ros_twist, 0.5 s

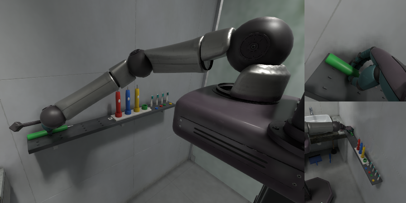R 695 331 22, 38 -2 -92, 92 -5 38, 20, tips 15 30 124, 24 65 125, 6 66 125, -10 40 58, -21 41 53. Base. Camera -24 394 415, 66 -66 -37, -69 -72 6

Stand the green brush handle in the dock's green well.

twist: {linear: {x: -0.026, y: -0.024, z: 0.075}, angular: {x: -0.07, y: -0.06, z: 0.05}}
gripper: {position: 0.006}
thumb: {thumb_x: 0.000, thumb_y: 0.000, thumb_z: 0.000}
index: {index_x: 0.000, index_y: 0.000, index_z: 0.000}
middle: {middle_x: 0.000, middle_y: 0.000, middle_z: 0.000}
ring: {ring_x: 0.000, ring_y: 0.000, ring_z: -0.002}
little: {little_x: -0.001, little_y: 0.002, little_z: -0.003}
cmd_vel: {linear: {x: 0.000, y: 0.000}, angular: {z: 0.000}}
